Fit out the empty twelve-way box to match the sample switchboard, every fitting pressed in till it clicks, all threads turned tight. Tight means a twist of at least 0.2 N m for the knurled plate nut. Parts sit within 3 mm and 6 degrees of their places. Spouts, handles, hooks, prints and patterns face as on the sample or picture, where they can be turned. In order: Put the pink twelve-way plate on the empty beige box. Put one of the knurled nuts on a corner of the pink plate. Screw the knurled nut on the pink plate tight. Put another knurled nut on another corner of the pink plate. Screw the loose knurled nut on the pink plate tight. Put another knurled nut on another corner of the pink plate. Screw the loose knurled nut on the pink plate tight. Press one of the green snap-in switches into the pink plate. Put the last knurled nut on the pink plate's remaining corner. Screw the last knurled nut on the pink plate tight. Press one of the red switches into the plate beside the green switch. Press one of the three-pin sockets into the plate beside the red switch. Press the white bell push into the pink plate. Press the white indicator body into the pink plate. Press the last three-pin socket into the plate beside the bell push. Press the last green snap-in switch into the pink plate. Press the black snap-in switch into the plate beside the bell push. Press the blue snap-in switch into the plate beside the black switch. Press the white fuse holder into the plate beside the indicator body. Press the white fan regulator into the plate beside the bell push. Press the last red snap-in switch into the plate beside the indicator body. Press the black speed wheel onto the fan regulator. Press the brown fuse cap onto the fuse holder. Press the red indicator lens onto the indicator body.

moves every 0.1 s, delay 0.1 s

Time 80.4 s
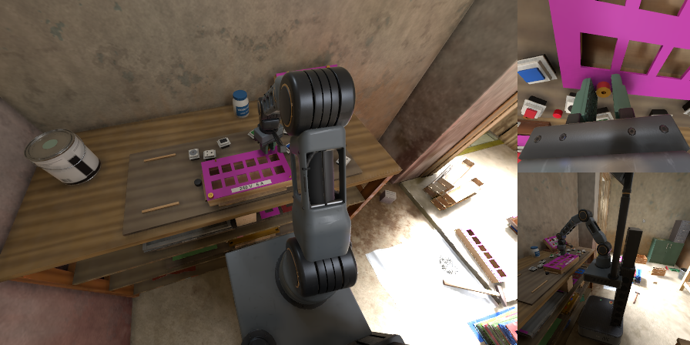C555 R508652382500600500424500435024e519550316

R500500500500443500500
R500500500500442501500
R500500500500443501500
R500500500500443500500
R500500500501442500500
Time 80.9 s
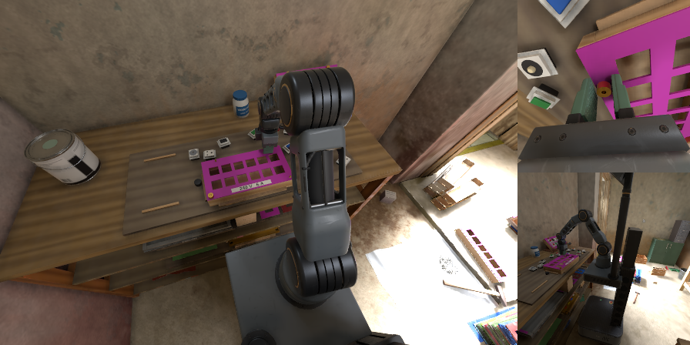C555 R507652382499600499521500402024e519550317

R500500500501442500500
R501499500500443500500
R500500500500442500500
R500500500500442500500
R500500500500443500500
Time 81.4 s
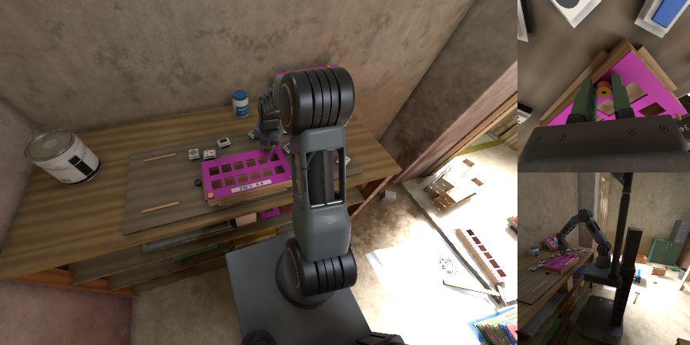C555 R508652382500600500597500474024e519550317

R500500500500443500500
R500500500500442500500
R500500500501442500500
R500500500501443500500
R500500500500442500500
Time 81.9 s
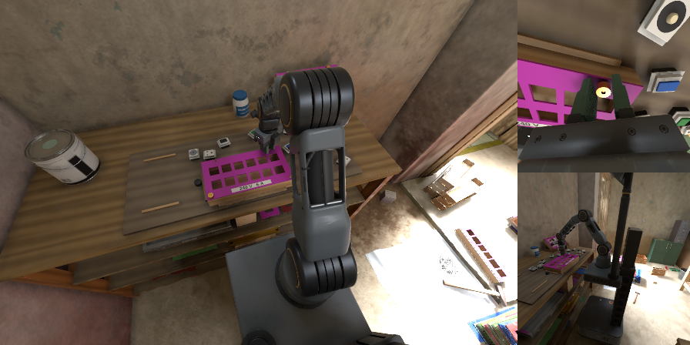C555 R508652382501600500568500573024e518550316

R500500500500442500500
R500500500500443500500
R500499500500443500500
R500500501501442500500
R500500500501446500476
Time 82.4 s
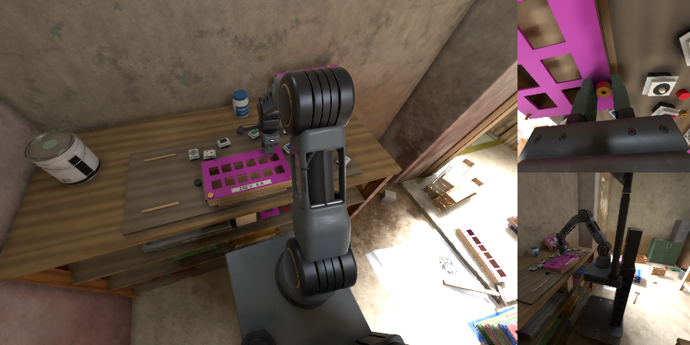C555 R508652382500600500467500594024e518550316

R500500500500467500500
R500500500500488500500
hold
hold
hold
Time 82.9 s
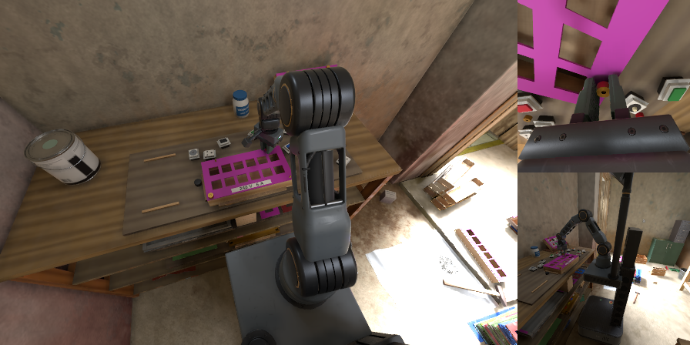C555 R508652382500600501424500565017e518550316

R500500500500505500500
R500500500500525500500
R500500500500546500500
R500500500500555500500
R500500500500557500500
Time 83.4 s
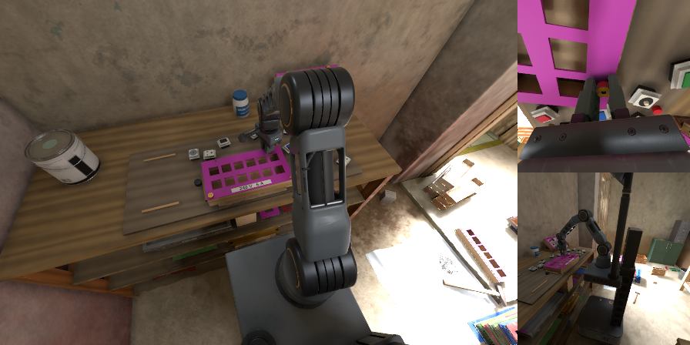C555 R508652382500600501452500588017e518550316

R500500500500557500500
R500500500500557500500
R500500500499558500500
R500500500499558500500
R500500500500558500500
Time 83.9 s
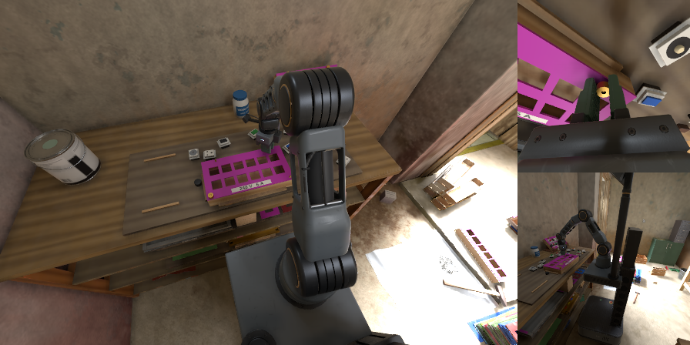C555 R508652382501600500555499583017e518550317

R500500500500557500500
R500500500499557501500
R500500500500558501500
R500500500500558501500
R500500500499557501500
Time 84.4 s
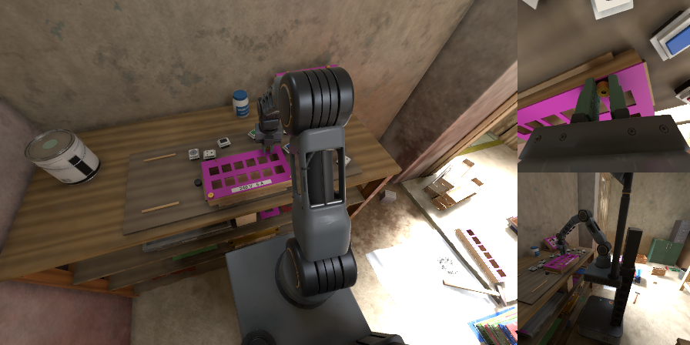C555 R508652382501600500599499490017e518550317

R500500500500557501500
R500500500500557501500
R500500500500558501500
R500500500500558501500
R500500500500557501500
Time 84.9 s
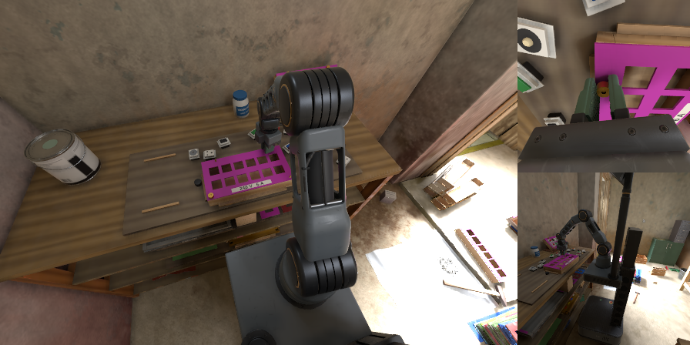C555 R508652382500600500537500407017e518550317

R500500500500558501500
R500500500500557501500
R500500500500557501500
R500500500500558501500
R500500500500554500500
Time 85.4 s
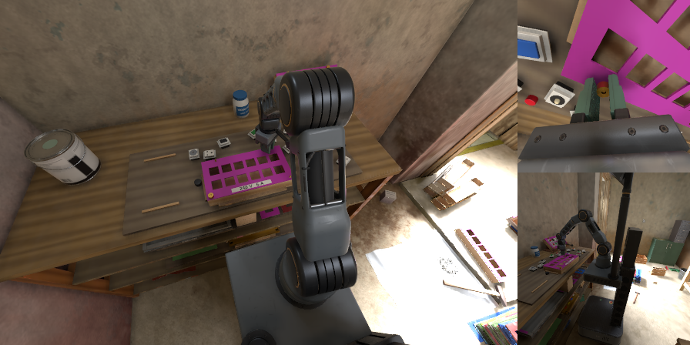C555 R508652382500600500435500424017e519550317

R500500500500533500500
R500500500500512501500
hold
hold
R500500500500499500510
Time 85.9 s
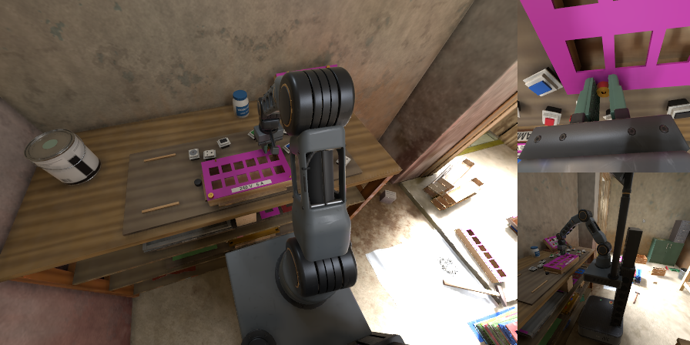C555 R508652382500600500406500466017e519550317

R500500500500499500507
hold
hold
hold
hold
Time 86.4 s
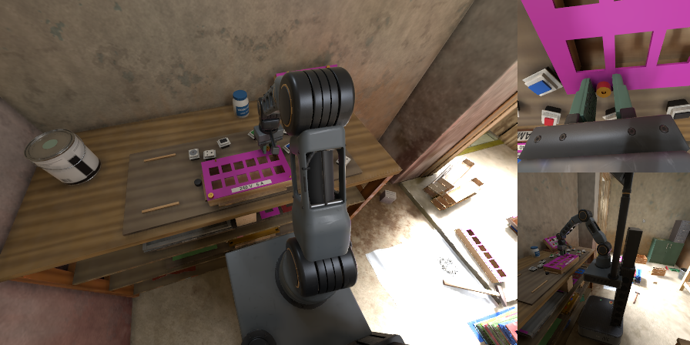C555 R508652382500600500406500465024e518550317

R500499500500496500500
R500499500500476500500
R500500500500455501500
R500500500500445501500
R500500500501442500500
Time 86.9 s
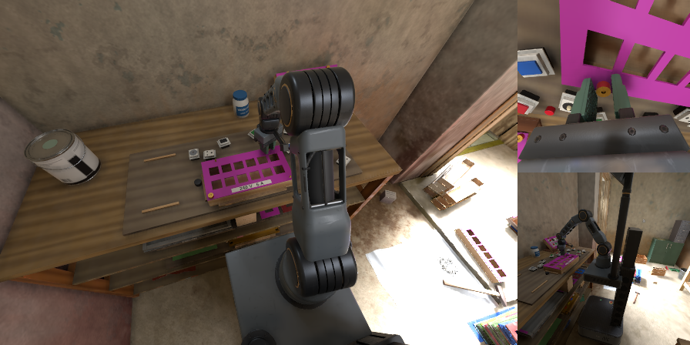C555 R507652382499600500431499427024e519550317

R500500500501442500500
R500500500500442500500
R500500500500442500500
R500500500500442500500
R500500500500443500500
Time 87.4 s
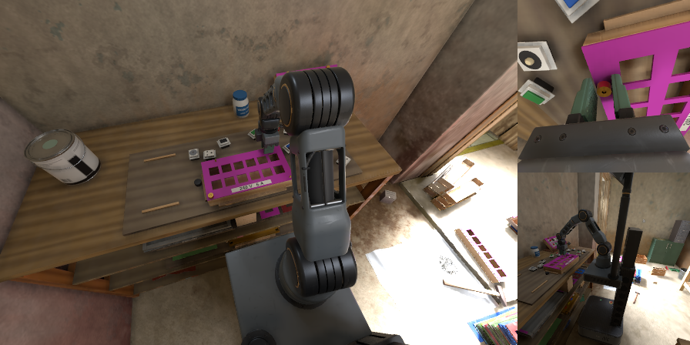C555 R507652382500600500533500406024e519551317

R500500500500443500500
R500500500500442500500
R500500500500442500500
R500500500500442500500
R500500500500442500500
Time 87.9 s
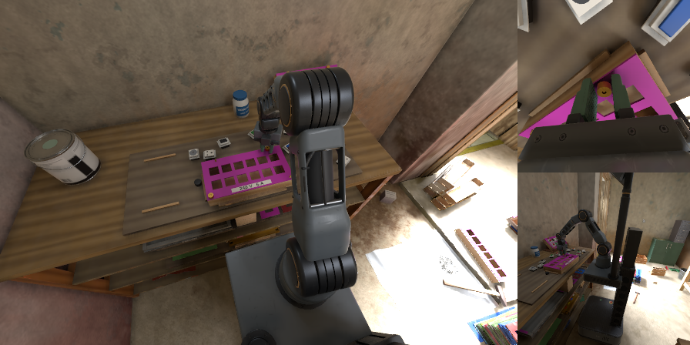C555 R507652382500600499599499486024e518551317

R500500500501442500500
R500500500501442501500
R500500500500442500500
R501500500500443500500
R500500500500442500500
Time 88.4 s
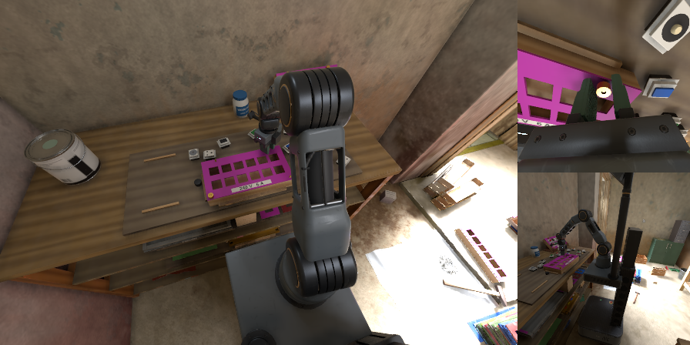C555 R507652382501600500558500581024e518550317

R500500500500442500500
R500500500501443500500
R500500500501443500500
R500499500500442500500
R500500500500446500476
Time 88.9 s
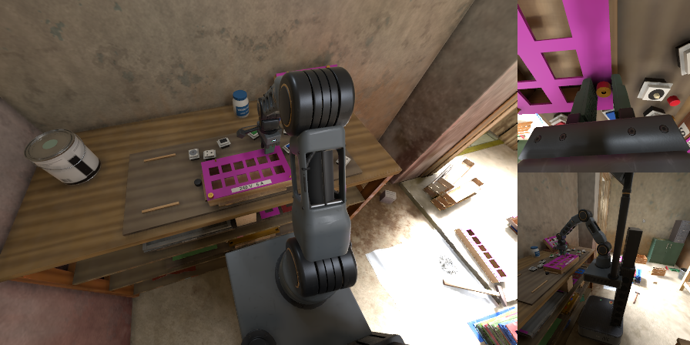C555 R508652382500600501455500589024e518550316

R500500500500467500500
R500500500500488500500
hold
hold
hold
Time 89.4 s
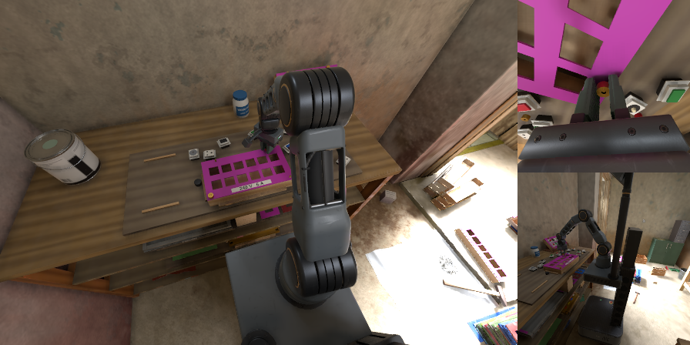C555 R507652382500600500423500563017e518550317

R500500500500504500500
R500500500500525500500
R500500500500546500500
R500500500500555500500
R500500500500557500500
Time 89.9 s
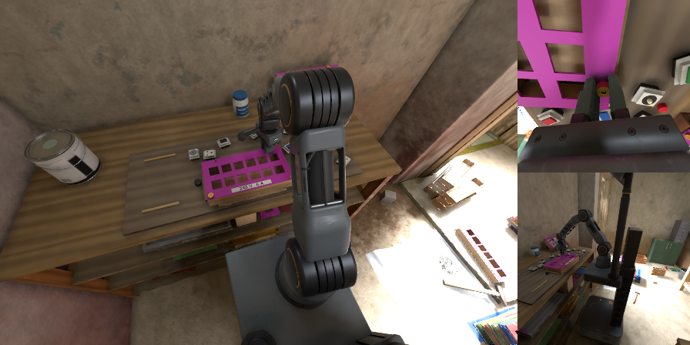C555 R507652382500600500459500591017e518550316

R500500500500558500500
R500500500500558500500
R500500500499558500500
R500500500499558500500
R500500500499558500500
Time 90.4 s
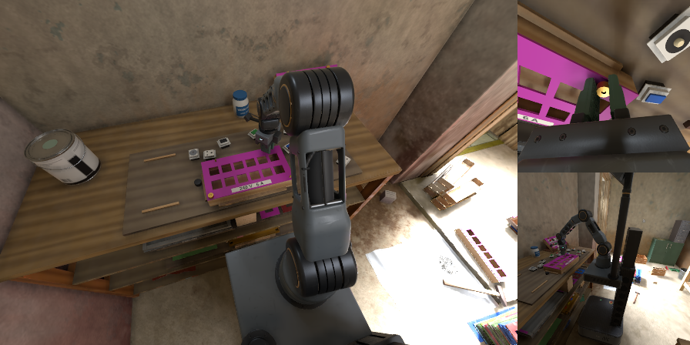C555 R508652382501600500562499578017e518550317

R500500500499558500500
R500500500499557500500
R500500500499558501500
R500500500499558501500
R500500500499557501500
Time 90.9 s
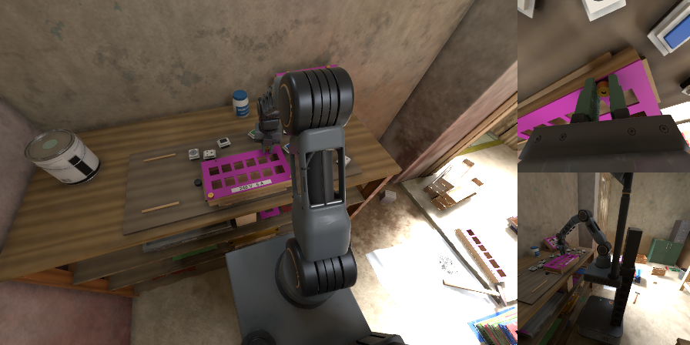C555 R508652382501600500598499481017e518550317

R500500500499558501500
R500500500499558501500
R500500500500558501500
R500500500500558501500
R500500500500558501500
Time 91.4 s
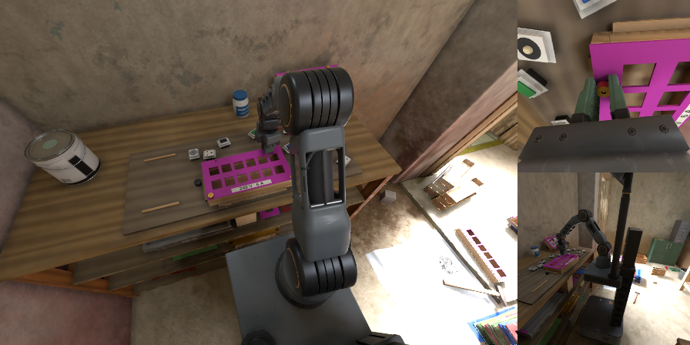C555 R508652382500600500528500404017e518551317

R500500500500558501500
R500500500500557501500
R500500500500558501500
R500500500500558501500
R500500500500553501500
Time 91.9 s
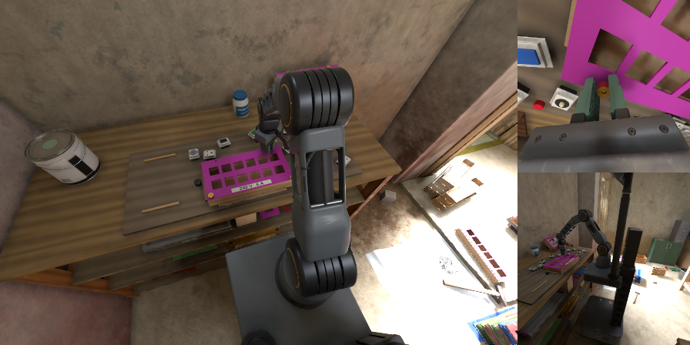C555 R508652382500600500428500431017e518551317

R500500500500533501500
R500500500500512501500
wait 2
R500500500500500501510
R500500500500500501507
hold
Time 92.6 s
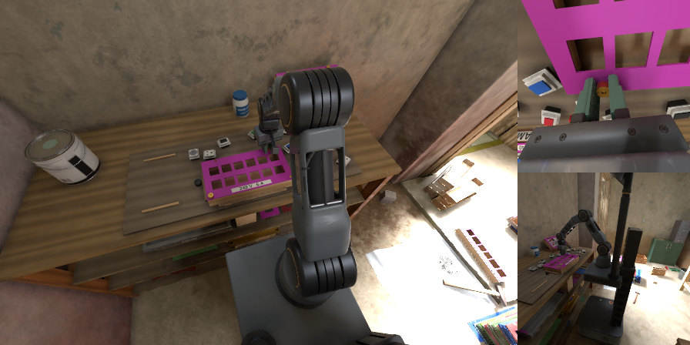C555 R508652382500600500406500465017e519550317

hold
hold
hold
R500500500501496500500
R500500501501476500500
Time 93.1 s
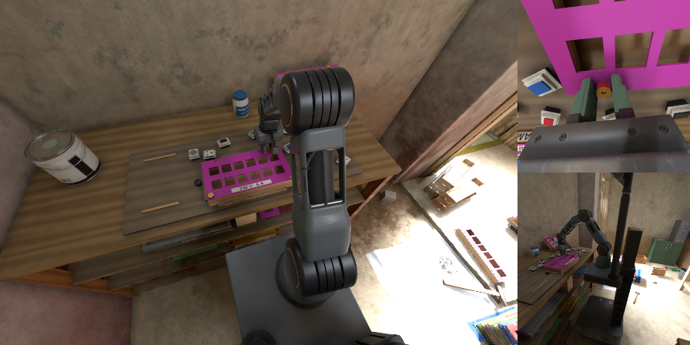C555 R508652382499600500407499464024e519550317

R500500501500454500500
R500500500500444500500
R500500500500442500500
R500500500500442500500
R500500500500443500500
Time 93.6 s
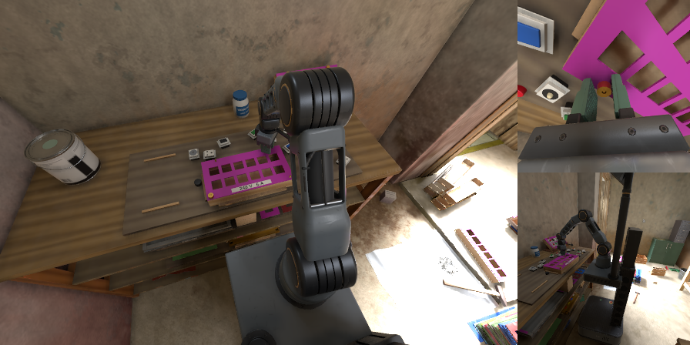C555 R507652382499600500469500405024e519551317

R500500499500442500500
R500500500501442500500
R500500500501442500500
R500500500500442500500
R500500500500442500500
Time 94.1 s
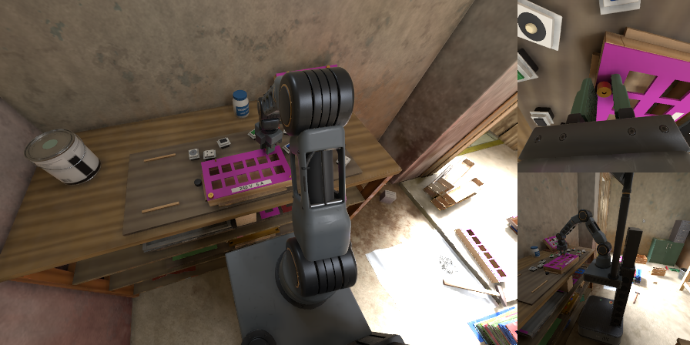C555 R507652382500600500570500429024e518551317

R500500500500443500500
R500500500500443500500
R500500500500442500500
R500500500500442500500
R500500500500442500500
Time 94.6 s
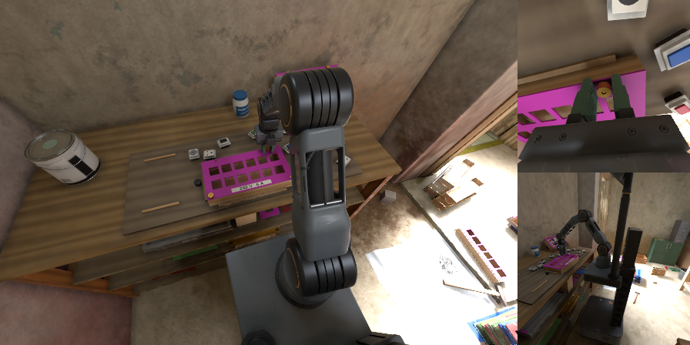C555 R508652382500600500596500529024e518551317

R500500500500442500500
R500500500500442500500
R500500500501443500500
R500500500501442500500
R500500500500442500500
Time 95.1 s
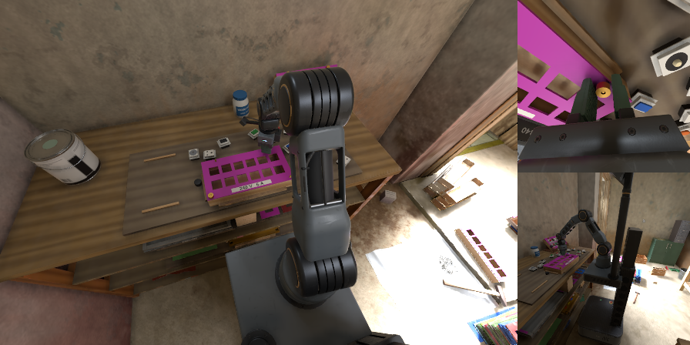C555 R508652382501600500518499598024e518551317

R500500500500442500500
R500500500500443500500
R500499500500447500476
R500499500500466500500
R500500500
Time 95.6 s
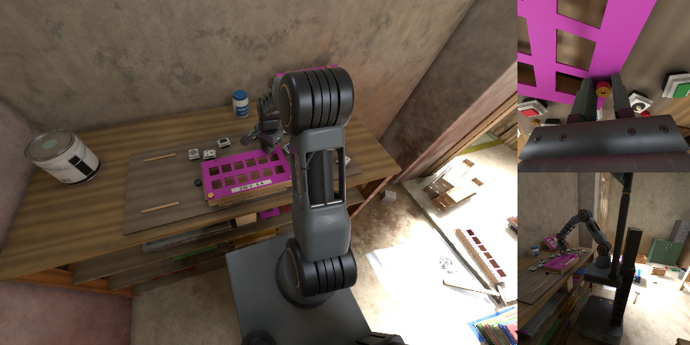C555 R507652382500600500426500567023e518551317

hold
R500500500500504500500
R500500500500524500500
R500500500500546500500
R500500500500556500500
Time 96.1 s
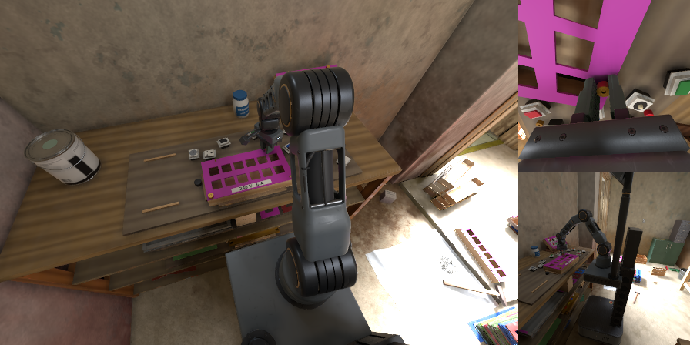C555 R507652382500600500441500581017e518550317

R500500500500557500500
R500500500500558500500
R500500500500558500500
R500500500500557500500
R500500500500558500500
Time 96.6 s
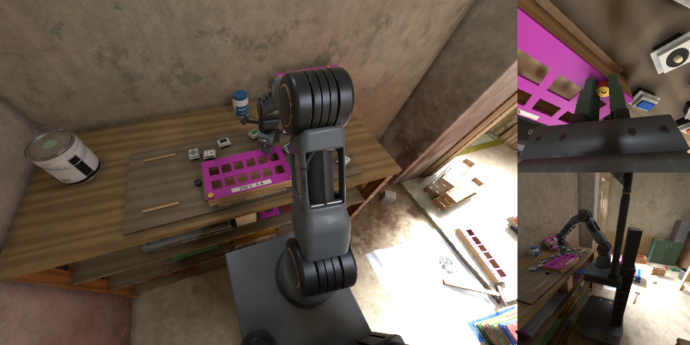C555 R507652382501600500544500590017e518551317

R500500500500558500500
R500500500499558500500
R500500500499557500500
R500500500499557500500
R500500500499558500500
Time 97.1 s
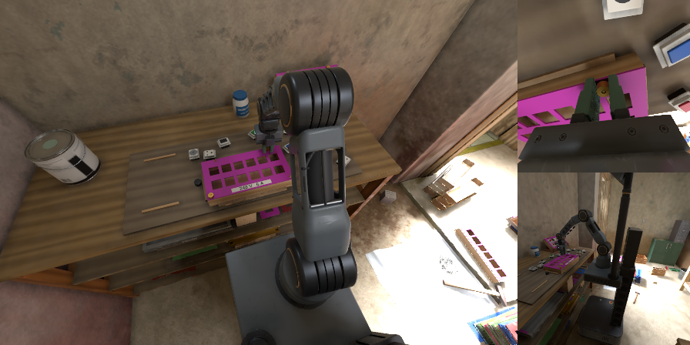C555 R507652382501600500600499502017e518551317

R500500500499558500500
R500500500499558501500
R500500500499558501500
R500500500499557501500
R500500500499557501500
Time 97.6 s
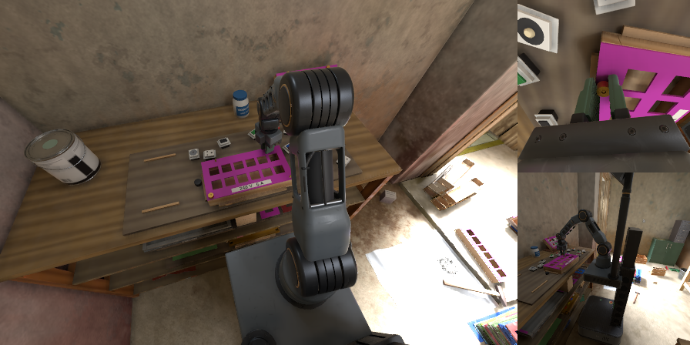C555 R507652382500600500548500412017e518551317

R500500500500558501500
R500500500500558501500
R500500500500558501500
R500500500500558501500
R500500500500558501500
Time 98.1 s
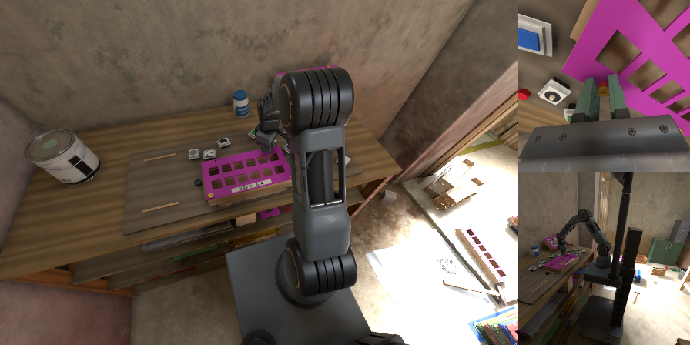C555 R507652382500600500445500417017e518551317

R500500500500554501500
R500500500500533501500
R500500500500512501500
hold
hold
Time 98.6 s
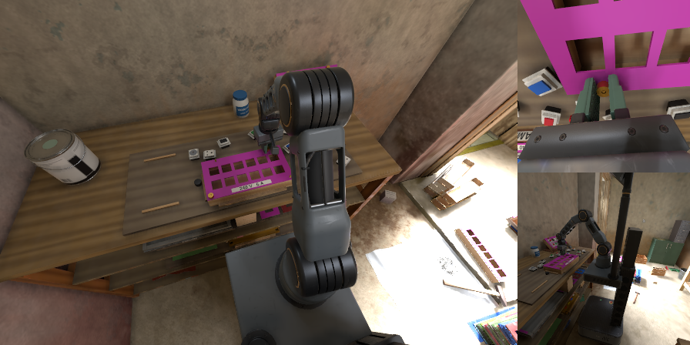C555 R507652382500600500406500466017e518551317

R500500500500499501510
R500500500500499501507
hold
hold
R500500500500496500500
R500500500500477500500
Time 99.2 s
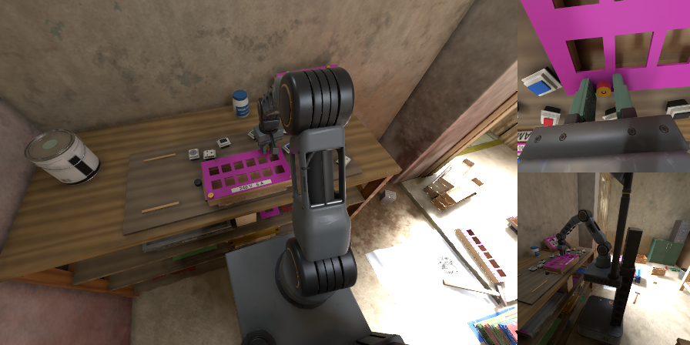C555 R507652382500600500406500465027e518551317

R500500500500455500500
R500500500500445500500
R500500500500444501500
R500500500500443501500
R500500500501443500500
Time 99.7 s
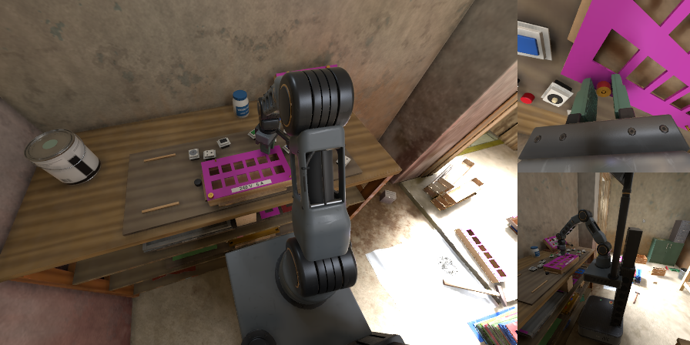C555 R507652382499600500457499410024e519551317

R500500500501443500500
R500500500500443500500
R500500500500444500500
R500500500500443500500
R500500500500443500500
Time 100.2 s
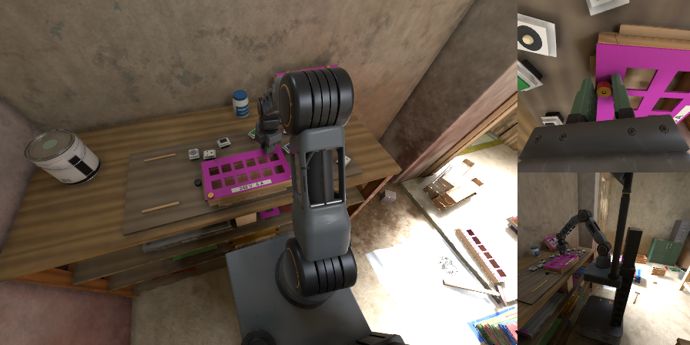C555 R507652382500600499559500419024e518551317

R500500500500443500500
R500500500500444500500
R500500500500444500500
R500500500500443500500
R500500500500443500500
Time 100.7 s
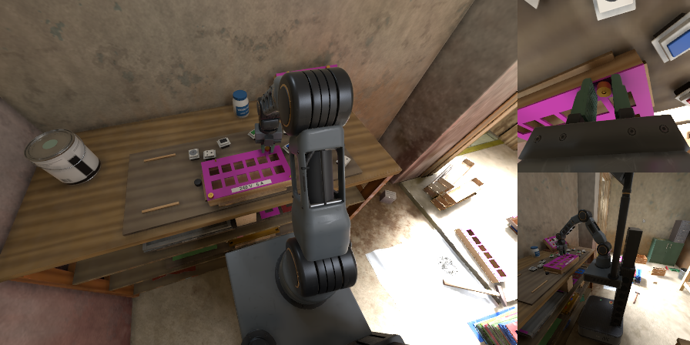C555 R507652382501600499599500513024e518551317

R500500500501443500500
R500500500501443500500
R500500500500444500500
R500500500500444500500
R500500500500444500500
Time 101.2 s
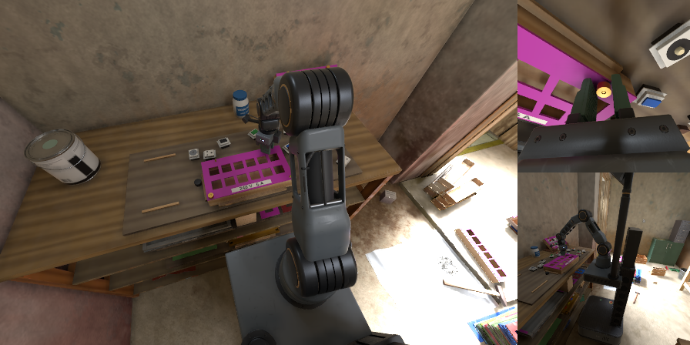C555 R507652382501600500535500594024e518551317

R500500500500447500476
R500500501500467500500
R500500500500489500500
hold
hold
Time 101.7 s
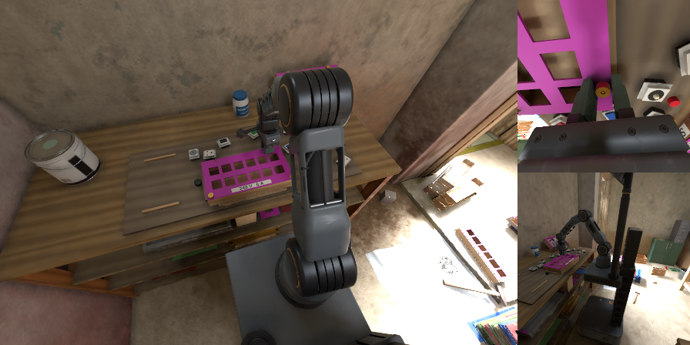C555 R507652382501600500465500594022e518551317

hold
R500500500500504500500
R500500500500524500500
R500500500500545500500
R500500500500555500500
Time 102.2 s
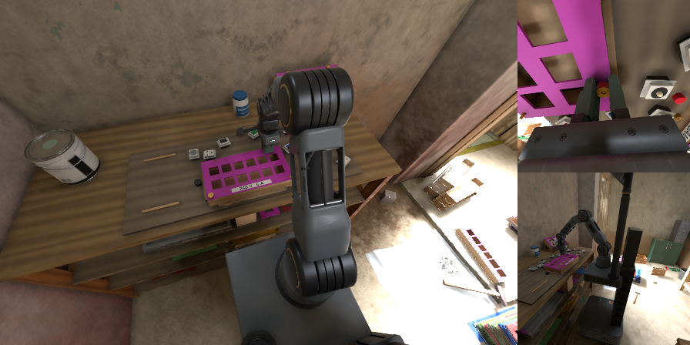C555 R507652382501600500480500598017e518551317

R500500500500557500500
R500500500500557500500
R500500500500557500500
R500500500500557500500
R500500500500557500500
